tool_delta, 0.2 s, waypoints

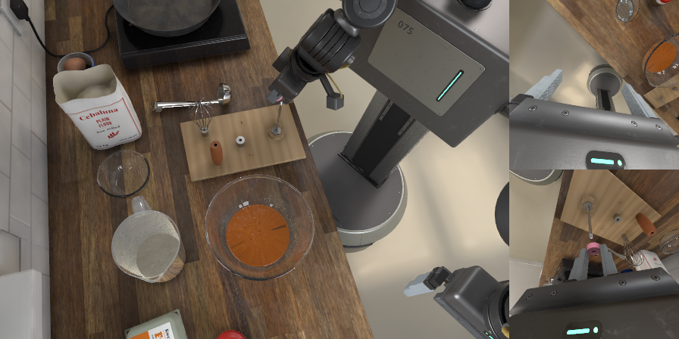R 71 633 462, -31 93 21, -56 0 -83, 23. L 274 509 13, 0 100 0, -70 0 72, 110. Base. Camera 800, 4 91 41, 100 -4 0

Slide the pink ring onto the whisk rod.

R504500497500500500477 L500500500 B500500500
